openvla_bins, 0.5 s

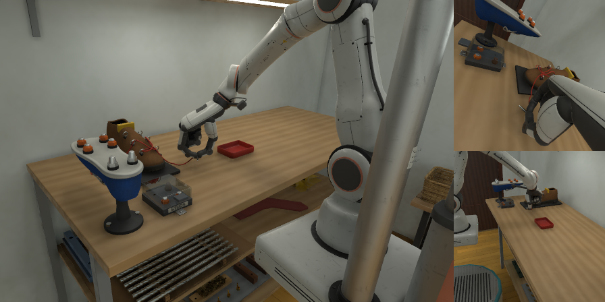R -100 22 1031, -5 92 38, -98 3 -20, 0, tips 24 58 155, 27 75 157, 9 63 91, -15 60 82, -31 59 74. Base. Camera 445, 4 -93 -37

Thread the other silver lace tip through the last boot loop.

87 92 146 127 145 134 0 128 128 128 128 128 128 128 128 128 128 128 128 128 128 128 128 128 128
